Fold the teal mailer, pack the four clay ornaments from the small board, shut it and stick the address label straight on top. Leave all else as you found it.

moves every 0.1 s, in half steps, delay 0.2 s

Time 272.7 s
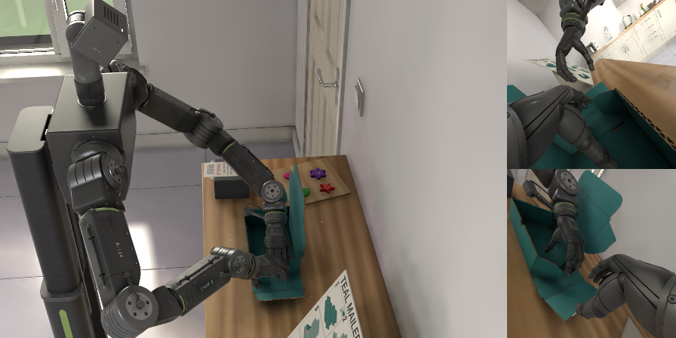C537 R506829561510598516582483554046t513510604i517569605m504569605r490569602l477571592e435772486 L510842589494593464487535593081t513521599i518413605m503416605r489416602l477419589e461785674

R496506464508524512500 L486486496515512508500t500485506
R498514465510522514500 L488492495515512508500i500498499
R498524471510522514500 L488496495515512508500
R498536478515520515500 L489504497514510506500
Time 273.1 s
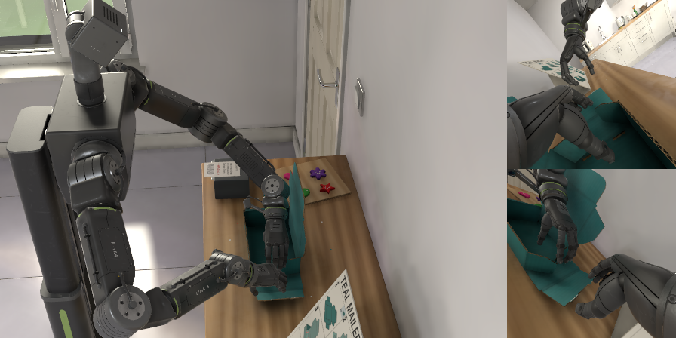C537 R506830555505598519590487542046t513510604i517569605m504569605r490569602l477571592e433771484 L508839588489595471491528595079t513508604i517419607m503415605r489415602l477419589e464781674

R497548482516518512500 L491516498512508505500
R498554486515514510500 L494524500
R498554492510508507500 L496528501
R497550497506506505500 L497528503
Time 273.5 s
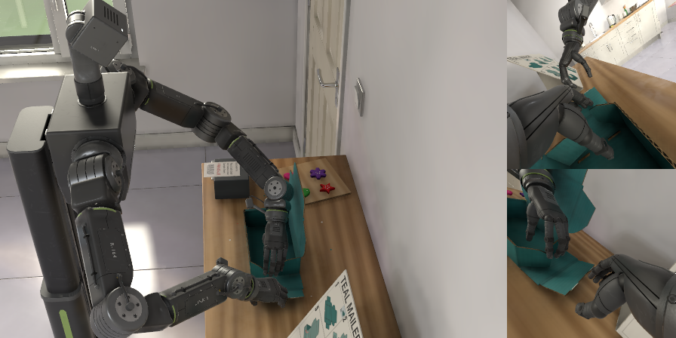C537 R506838550499596529595492530046t513510604i517569605m504569605r490569602l477571592e431772484 L506841587483596479496520598076t513506605i517420607m503415605r489415602l477419589e467779669

R498544501 L496528501i500495498
R496534501 L496522501i500496499
R498518501500500500500
hold
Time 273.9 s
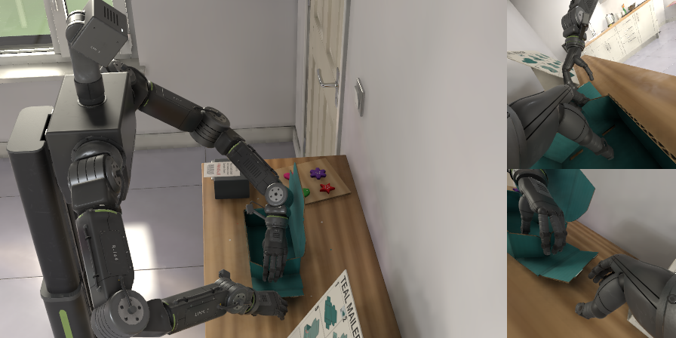C537 R506846550498595531596494527046t513510604i517569605m504569605r490569602l477571592e431776486 L506846587483596480496520598077t513506605i517418606m503415605r489415602l477419589e465782667

hold
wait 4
R496496501
hold
hold
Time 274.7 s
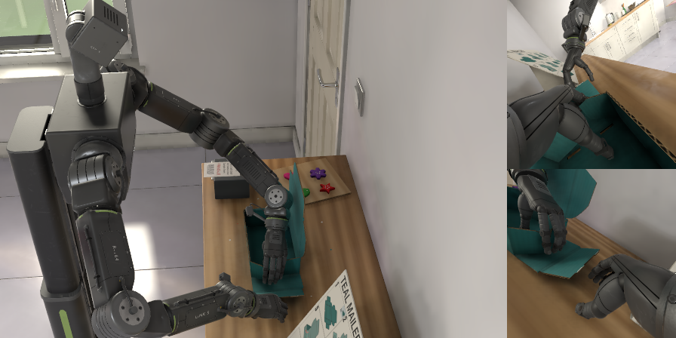C537 R506847550498595532596494527046t513510604i517569605m504569605r490569602l477571592e431776487 L506847587483596480496520598078t513506605i517416606m503415605r489415602l477418589e465782666

hold
L497500505498498501500t500498500m500502500r500502500l500503501
L498500507496498499500t500492500i500505500m500508500r500507500l500508503
L499500511494496500500t500489500i500508500m500512500r500511500l500512503
L499500513494494500500t500490500i500507499m500512500r500511500l499505501
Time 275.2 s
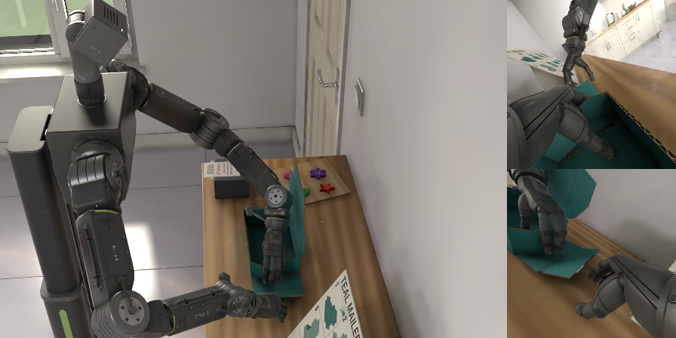C537 R506847550498595531596494527046t513510604i517569605m504569605r490569602l477571592e431776486 L506847588483596479496521598073t513503605i517417606m503418605r489418602l477423591e465782667

L499500513494492500500t500490500m500512500r500511500l499503500
L499500513493492498500t500491500i501505499m500505500r500504500l500502499
L498500513491492498500t500497500i500509500m500505500r500505500l500503500
L498500515491492498500t500498500i500504500
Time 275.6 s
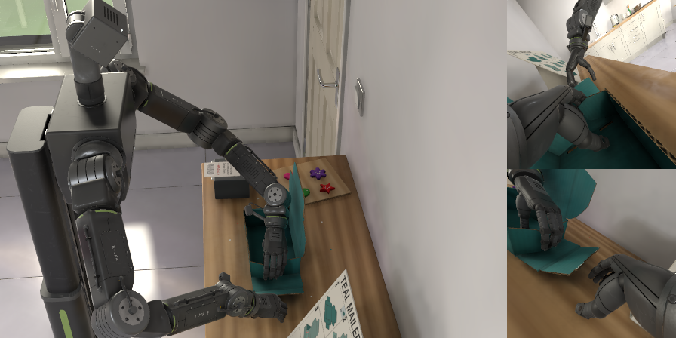C537 R506847550498595531596494527046t513510604i517569605m504569605r490569602l477571592e431776486 L507847589484596475492524597052t513492605i517425605m503431605r489430602l477429592e464783669

L498500513491492498500t500498500i500504500l500501500
L499500513492492500500i500501500
L499502513492494500500t500488498i500506499m500504499
L499502511494494500500t501479495i500511498m500506498
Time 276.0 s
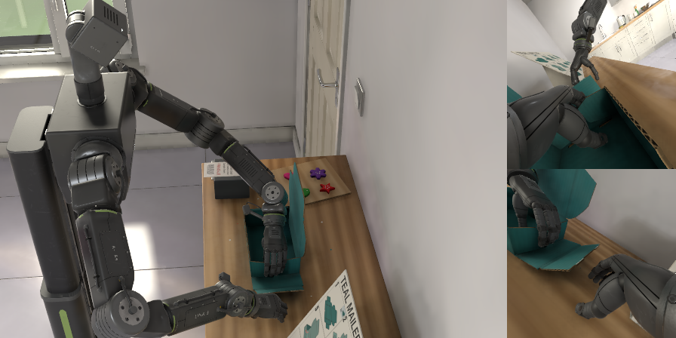C537 R506847550498595532596494527046t513510604i517569605m504569605r490569602l477571592e431776486 L507847591487594469487530595043t513488605i518432606m503434605r489433603l477432592e461786673

L496504509493494498500t500502500i500501500m500499500
L496506507491496498500m500497501
L498508507491498498500t499513502
L497510505491498498500m500499500
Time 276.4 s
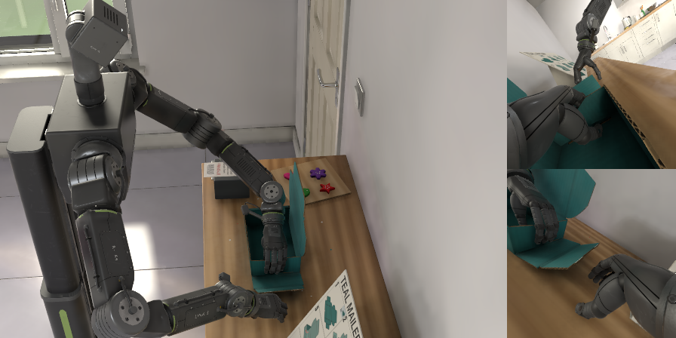C537 R506847550498595531596494527046t513510604i517569605m504569605r490569602l477571592e431776486 L507848592489593464485534593034t513482604i518436605m503435605r489433603l477432592e458787674

L497510503
Lt499505501
R500500500 Lt499507501
Lt499508501l499500500
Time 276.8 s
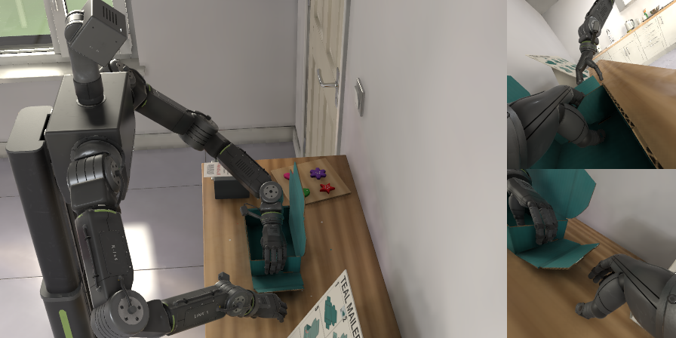C537 R505846550498595531596493527046t513510604i517569605m504569605r490569602l477571592e431776486 L507848593490591461484537591036t513482604i518434605m503434605r489433603l477432592e457789674

Lt499509501
R499496504 Lt498510501
R501486518499500498500 L498510501t498511501
R502470535498498499500 L498512501
R499452548493496496500 Lt498512500
R497440553489496497500 Lt497513500
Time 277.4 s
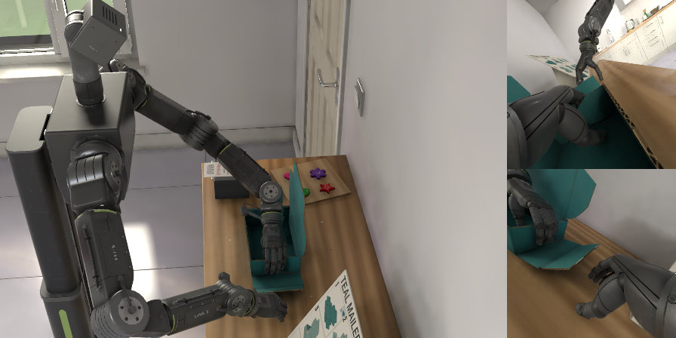C537 R506845551498595531596493527046t513510604i517569605m504569605r490569602l477571592e431777487 L507848593490591461484537591037t514483604i518434605m503434605r489433603l476432592e457789674

R496436557486492496500 Lt497514500
R495436562484490494500 L496512501l500501500
R494442566484488494500 Lt496515501
R494452564486488496500 Ll501500500
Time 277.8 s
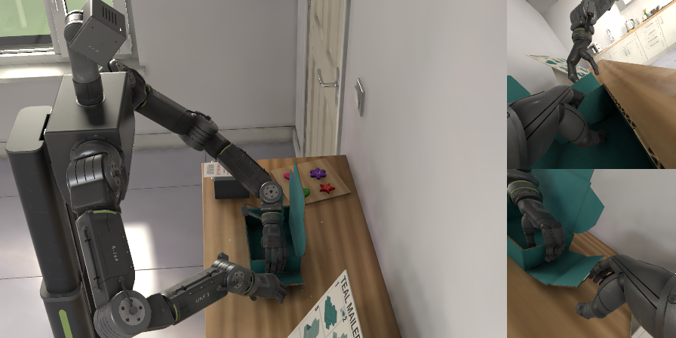C537 R505835560499597525595493531046t513510604i517569605m504569605r490569602l477571592e434779489 L507848593490592461484537591037t514484604i518434605m503434605r489433603l476432592e457789674

R496470545 Lt496516501
R498486523496494499500
Lt496517500
Ri501500500 Lt496518500
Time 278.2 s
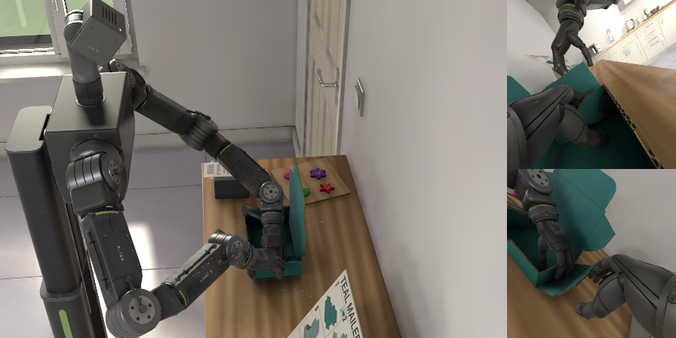C537 R504828569501598518593493537046t513510604i517569605m504569605r490569602l477571592e437781493 L507848593490591461484537591037t514484604i518434605m503434605r489433603l477432592e457789674

Ri501499501 Lt496519499
Lt495519499
Lt495520499
R501500502 Lt497514500i500501500
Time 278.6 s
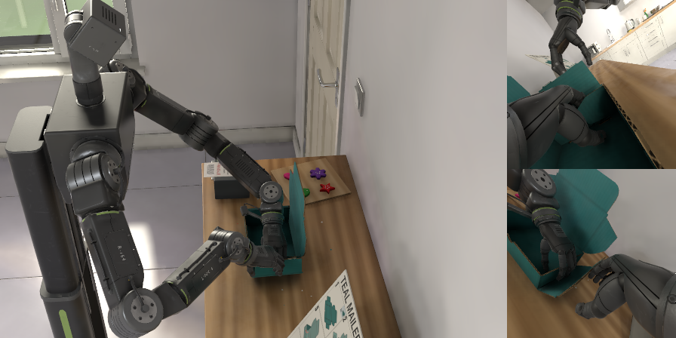C537 R504828569501599517592493538046t513510604i518569606m504569605r490569602l477571592e438781493 L507848593490592461484537591038t513484604i518434605m503434605r489433603l477432592e457789674

R501502502 Lt499500500i500504499m500502499
Lt500491499i500508499m500504499
Lt500487498i500509499m500505499r500507500l499501500
Ri500501499 Lt499494500i500504500m500502500
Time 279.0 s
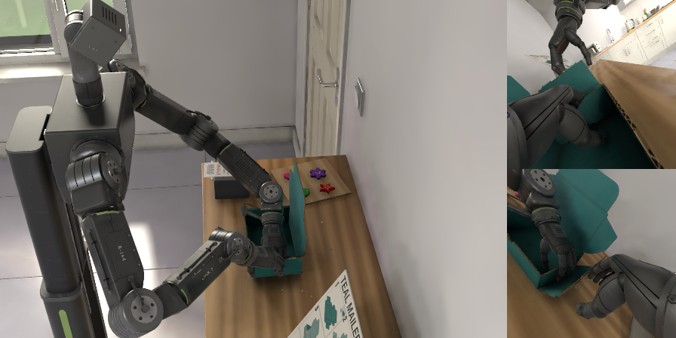C537 R504828570500599517592493538046t513510604i518568606m504569605r490569602l477571592e438781493 L507848593490592461484537592033t514482603i517437605m503436604r489433603l478432592e457789674

Lt499498500i500504500m500504500r500510500
R498498501 Lt499503501r500508500
Lt499508502i500495501m500497501r500493500
Lt499505501i500500501m500502500r500504500
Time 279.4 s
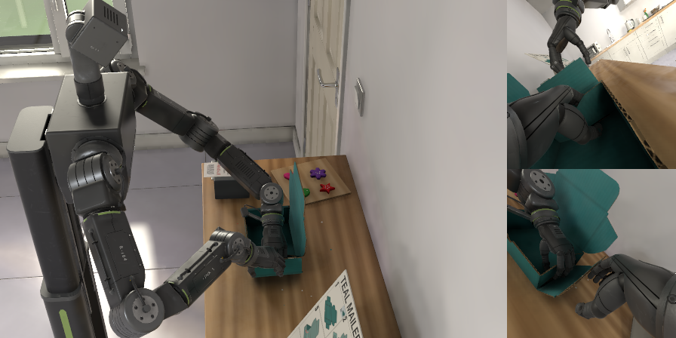C537 R505828569500599517592493538046t513510604i518568605m504569605r490569602l477571592e438781493 L507849593490591461484537591019t513474602i517443605m503441604r489443603l477433592e457789673

Lt500510502i500493501m500495501r500496500
Lt500511502i500495500r500494499l500499500
Li500497500m500497501r500499500
Li500497500m500497500r500494499
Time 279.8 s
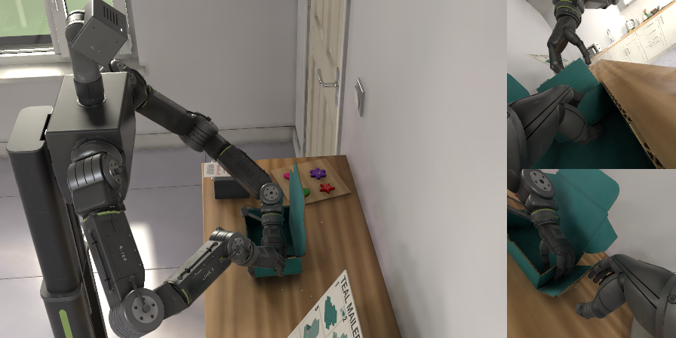C537 R505828570500599517592493538046t513510604i518568605m504569605r490569602l477571592e438781493 L507849593490591461484538591024t513474603i517438606m503438605r489440603l477433592e457789673

Lt499511502
Rt500496500i500504500m500504500r500504500l500504500 L496494501e509492504
Ri500505500 L498462501
Ri500506500 L499434511502500501500
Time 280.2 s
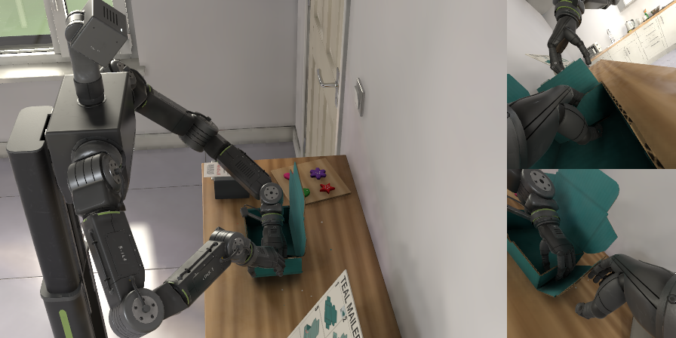C537 R505828570500599517592493538047t513510604i518569605m504569605r490569602l477572592e438781493 L507849593490591461484538591028t513476603i517436606m503436605r489434602l477432592e457789674

Ri500502500 L498424538512498499500t500503500i500501499m500501500r500502500l500503500
L497438568524494497500t500503500i500499500m500499501r500500501l500501500
Ri500499500 L494462595534490494500i500499500m500499500l500499500
L495478612538486493500r500499500l500498500e503424584
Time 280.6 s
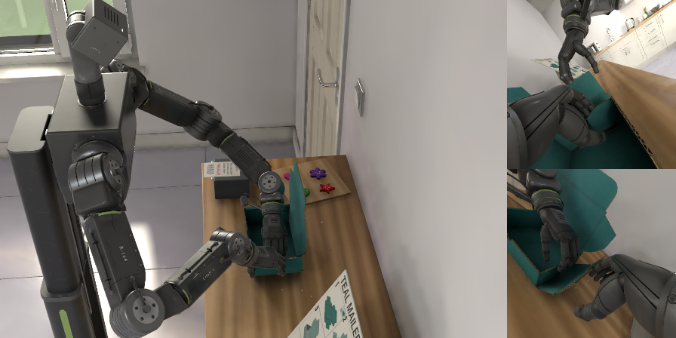C537 R505828570500599517592493538054t513506604i518574605m504573605r490573602l476575592e438781493 L507838598491594467483531593037t512485605i517436605m503435605r489435602l477434592e459781684

L495488620540486495500l500499500
L495502614540486495500
L496530593534490496500
L496558566524492497500
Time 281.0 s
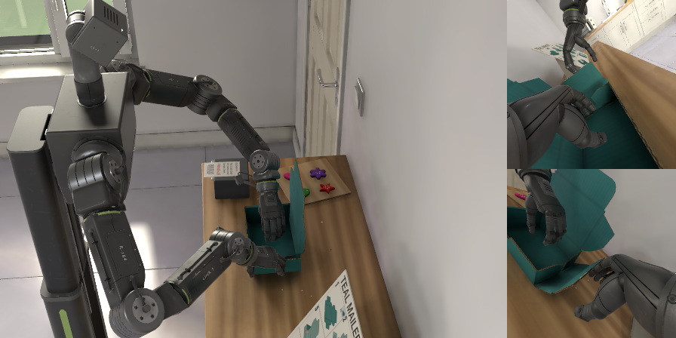C537 R505828570500599517592493538054t513506604i518573605m504573605r490573602l477575592e438781493 L507836618497599489475510596040t512487605i518435606m503434605r489434602l477432592e459768698

L498572536514496498500
L496572516
L497562503
L496546499
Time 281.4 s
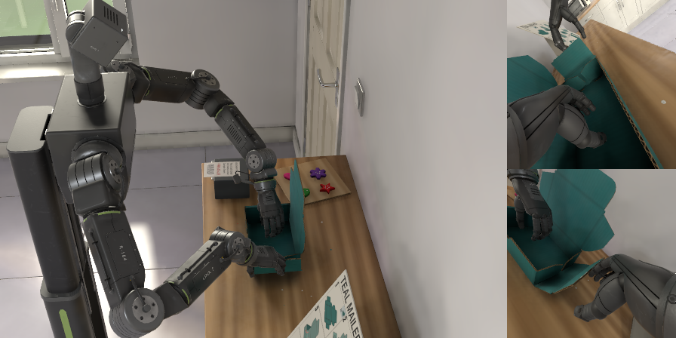C537 R505828570500599517592493538054t513506604i518573605m504573605r490573602l477575592e438781493 L506847627498600500472500596040t512487605i518435606m503434605r489434602l477432592e457770699

L496526499
Li500498500
L497524503
Lt501498500
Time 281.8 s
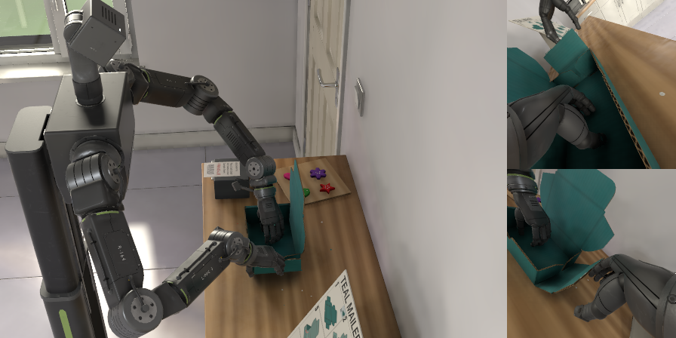C537 R504828570501599517592493538054t513506604i518573605m504573605r490573602l477575592e438781493 L506850627499600500472500596041t512489604i517436605m503435605r489434602l477432592e457773697

Li500497501m500498501
Lt501497500i500496501
hold
R502500501 Lm500498502
Lt501496501i500495501m500498502
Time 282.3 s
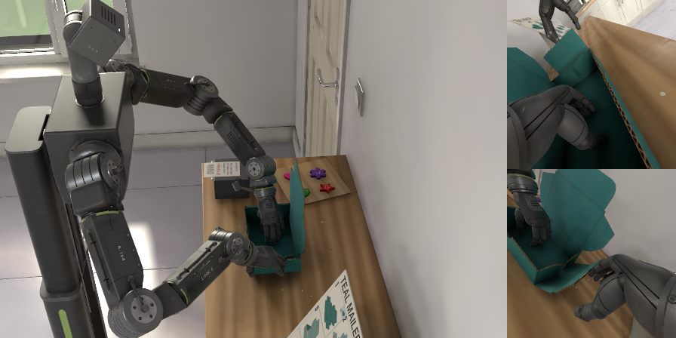C537 R504828570501599517592493538054t513506604i518573605m504573605r490573602l477575592e438782493 L507850627499600500472500596041t512489604i518436605m503435604r489434602l477432592e457773697

hold
Lm500497502
Lt501496500i500495501
Lt501496500i500494501
hold
R498498513498492499500
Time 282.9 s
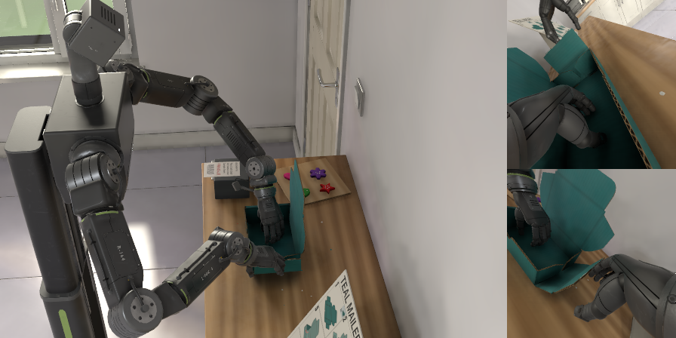C537 R504828570501599517592493538054t513506604i518573605m504573605r490573602l477575592e438782493 L507850627499600500472500596040t512488605i518436605m504435605r489434602l477432592e457773697

R492498529496480495500 Lt501496500i500494500
R491498540493468491500
R494500537493462490500e524492505 Li500493500
R499500534495458489500
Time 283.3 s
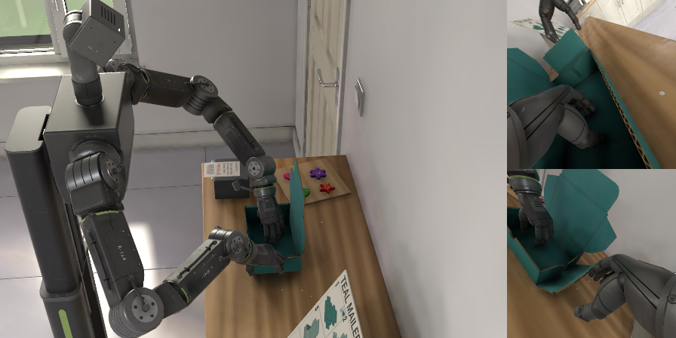C537 R504828572501599516590492542054t513506604i518573605m504573605r490573602l477575592e439782494 L507850627499600499472500596040t513488605i518435606m504434605r489434602l477432592e457773697

R501500531495456489500
R501500533497456488500 Lt501495499
R501500533497456488500 Li499495500
R502500535499456488500i500500501 Lm499497502
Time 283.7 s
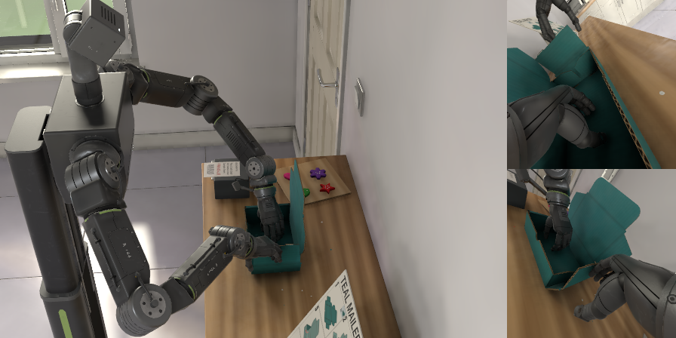C537 R503828578505599513575488566054t513506604i518573605m504573605r490573602l477575592e444780495 L507850627499600500472500596041t513488605i518434605m504434605r489434602l477432592e457773697

R502500535499456490500 Lt501495500
R502502535502454493500
R502506535503454497500
R503504526504466499500
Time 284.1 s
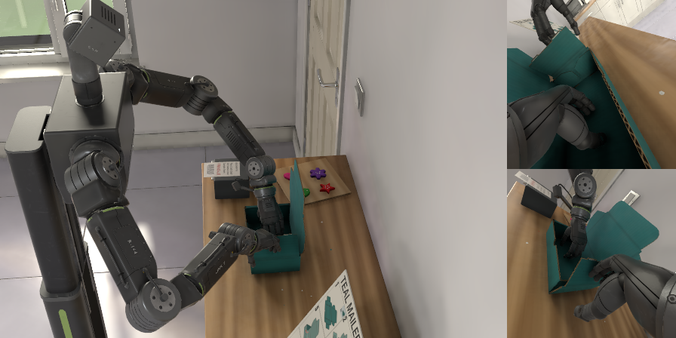C537 R503828584508599513553485583054t513506604i517572606m504573605r490573602l477575592e450778497 L506850627499600499472501596042t512488604i517433605m503434605r489434602l477432592e457773697

R504502515 Li500497500
R504500505502494499500i501501499 Lt501494500
R501502502500498500500i501502499
Ri501503499 Lm499496502
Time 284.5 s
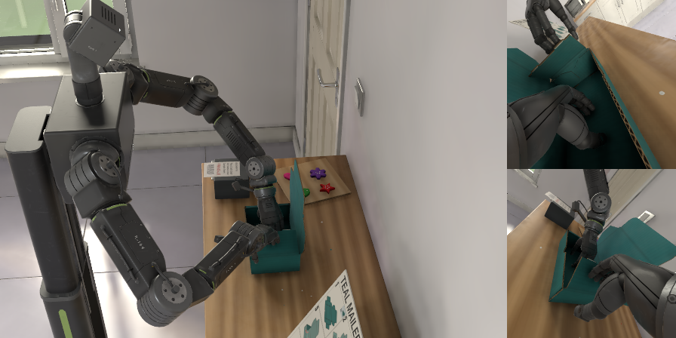C537 R503828588507598516537482591053t513506604i517571606m504573605r490573602l477575592e453776499 L506850627499600499472500596042t512488604i517433605m503434605r489434602l477432592e457773697

Li501498501
R502504508500488500500 Lt502493500i501499501
R503508518500474500500i500503500
R505514526500460500500
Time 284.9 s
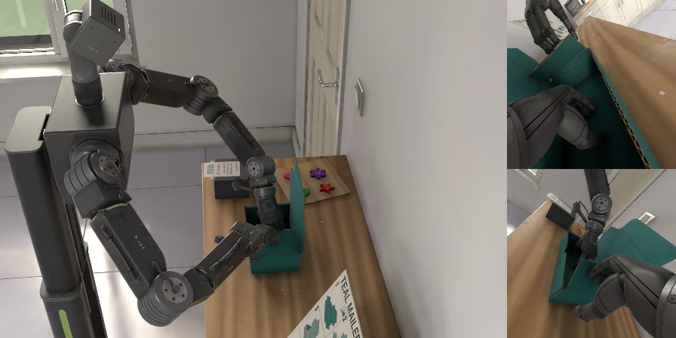C537 R503828588507598516536482592053t513506604i518572605m504573605r490573602l477575592e454776499 L506850627499600500472500596042t512488604i517432605m503434605r489434602l477432592e457773697

R506520527500456500500 Li501500500m499496502
R507526523498456501500
R507530517498458501500
R507534510500462500500 Li501501500
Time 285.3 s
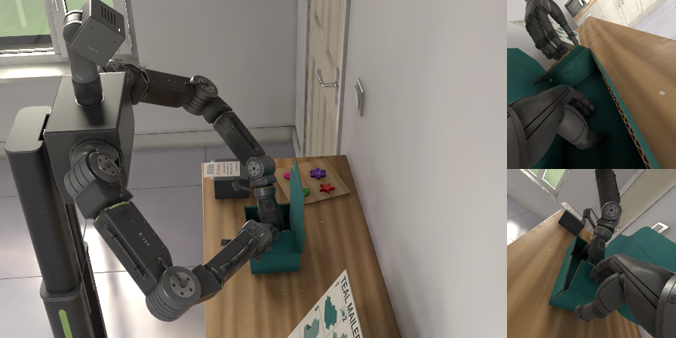C537 R503831592503598517515482597054t513506604i517572605m504573605r490573602l477575592e459777504 L507850627499600499472500596042t513488604i518432605m503434605r489434602l477432592e457773697

R507538502500470500500 Lt501493500
R505540496499480504500i501500500m500501501
R504540491495488510500i500499500 Lt501492500i500502500
R504536486492494517500i500498500
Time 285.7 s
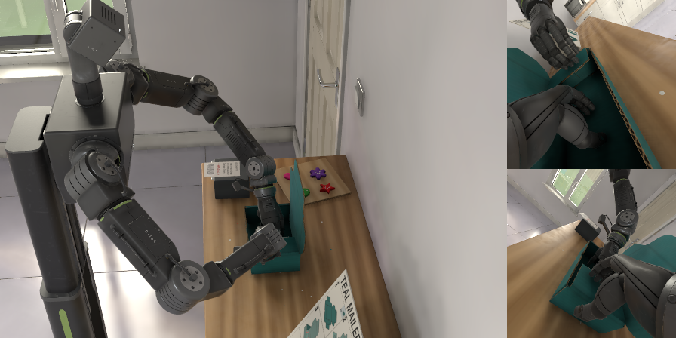C537 R504836594499598518493482598055t513506604i518574605m504572604r490573602l477575592e462780510 L507850627499600499472500596042t513488604i518433605m504434605r489434602l477432592e457773697

R504532484492496523500
R504524486493498519500 Li500503500
R502514493495498512500m500499500
Rm500498500
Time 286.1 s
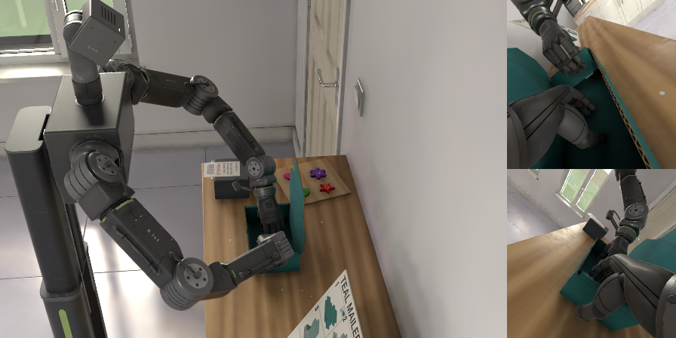C537 R504842591488598514491485598055t513506604i518573605m504574605r490573602l477575592e464781515 L507850627499600500472500596042t513488605i518433605m503434605r489434602l477432592e457773697

R501502498 Li500504501
Li500504500m499495502
Rt500502500i500498501m500499500
R499504498498500507500t500505500i500499500l500496500 Li500505500m499495502
